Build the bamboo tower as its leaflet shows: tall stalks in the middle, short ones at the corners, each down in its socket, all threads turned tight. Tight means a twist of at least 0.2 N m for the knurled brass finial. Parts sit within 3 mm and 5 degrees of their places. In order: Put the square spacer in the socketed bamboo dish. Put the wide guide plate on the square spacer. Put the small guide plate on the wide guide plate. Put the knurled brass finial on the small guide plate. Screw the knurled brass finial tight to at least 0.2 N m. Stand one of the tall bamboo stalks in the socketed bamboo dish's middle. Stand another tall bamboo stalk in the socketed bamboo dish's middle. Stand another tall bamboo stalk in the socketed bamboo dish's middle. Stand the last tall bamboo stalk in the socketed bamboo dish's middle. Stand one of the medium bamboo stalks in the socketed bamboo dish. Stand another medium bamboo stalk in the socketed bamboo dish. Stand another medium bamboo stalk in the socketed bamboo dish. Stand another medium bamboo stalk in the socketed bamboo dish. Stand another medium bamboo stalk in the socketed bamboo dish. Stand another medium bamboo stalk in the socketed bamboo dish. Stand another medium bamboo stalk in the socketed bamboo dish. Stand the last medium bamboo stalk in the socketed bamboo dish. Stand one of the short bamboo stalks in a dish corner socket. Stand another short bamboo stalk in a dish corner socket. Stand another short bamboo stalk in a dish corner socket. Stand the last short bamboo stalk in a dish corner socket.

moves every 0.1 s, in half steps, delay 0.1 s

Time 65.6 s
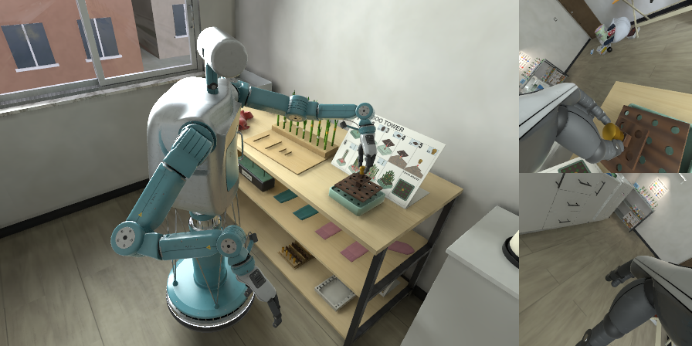C535 R509706382500600500573500431096t515488623i521606624m504606625e419668406 L611679520500600500480500598017t516476624i515431625m506456565e545640572

L499502502500420500500m500500505
L497500500500408500500m500500502
L498500499500400500500m500500502
L501500498498396499500m500499502
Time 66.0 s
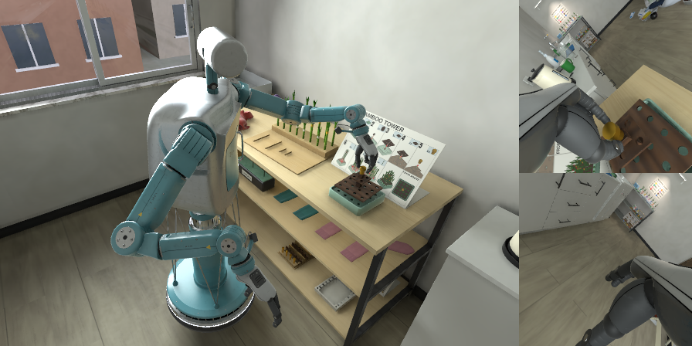C535 R509706382500600500573500431096t515488623i521606624m504606625e419668406 L611679521500600501433499574017t515476624i515430625m506457572e541650581

L501500498498394499500
L500500500499394502500e502498450
L500500500500394500500
L500500500500394500500
